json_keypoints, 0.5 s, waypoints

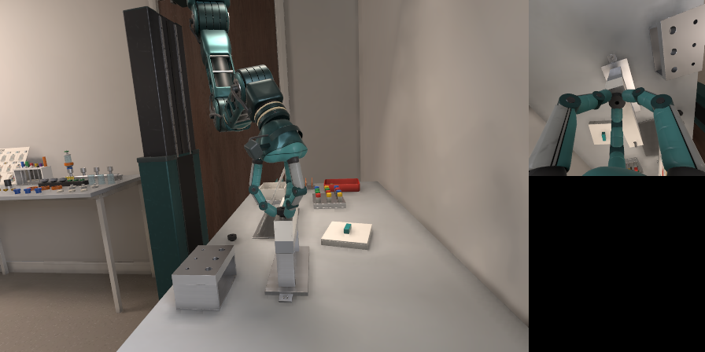R 356 -421 158, 0 0 -100, -72 70 0, 19, tips 0 -18 151, 15 9 151, -15 9 151. Base. Camera 460 -938 317, -25 95 -18, 97 24 -7
{"arm": {"points": [356.5, -420.9, 277.9, 370.3, -434.3, 157.9, 342.5, -407.3, 157.9], "thumb": [0.0, -17.8, 151.0], "index": [15.3, 8.8, 150.8], "middle": [-15.2, 8.8, 151.2]}, "base": [0.0, 0.0, 0.000]}

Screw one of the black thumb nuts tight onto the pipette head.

{"arm": {"points": [356.5, -420.8, 279.8, 372.4, -436.3, 159.8, 340.7, -405.6, 159.7], "thumb": [0.0, -20.3, 151.4], "index": [17.1, 10.3, 151.3], "middle": [-16.9, 10.2, 151.5]}, "base": [-0.1, 0.0, 0.000]}
